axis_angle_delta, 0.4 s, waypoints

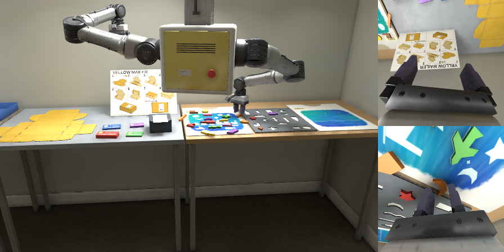R 472 -180 44, 0 -1 -100, 54 84 0, 33. L 366 515 447, 0 0 -100, 0 100 0, 94. Base. Camera -1267 -190 613, 92 17 -36, 18 -98 -1

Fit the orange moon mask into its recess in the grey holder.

right position: 0.2 0.0 -2.0; rotation: 0.83 -0.07 -0.55 0.1
left position: 0.0 0.0 0.0
base: 0.0 0.0 0.0
